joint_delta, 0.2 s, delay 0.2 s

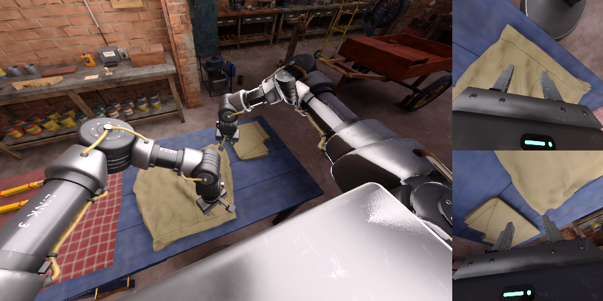R joints 93 20 -126 85 -54 -15 3, 625 -231 940, 32 -11 -94, 45 89 5, 58. L joints 83 -15 -117 99 -65 -9 43, 335 -57 901, -3 0 -100, -34 94 1, 55. Torso joints 857. Base. Camera 121 -28 1547, 58 -23 -78, -37 -93 0

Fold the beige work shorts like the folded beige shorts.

R477500507444565462315503 L488459515439487522365500 B500500500
